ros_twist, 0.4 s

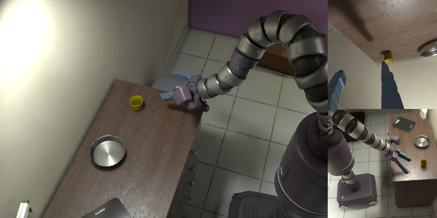R 652 -209 125, 74 -19 -64, 22 97 -3, 116. Camera 405 745 1409, 15 -56 -81, -97 -22 -2

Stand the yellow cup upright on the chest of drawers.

twist: {linear: {x: 0.097, y: 0.139, z: -0.089}, angular: {x: -0.05, y: -0.43, z: -0.09}}
gripper: {position: 0.116}
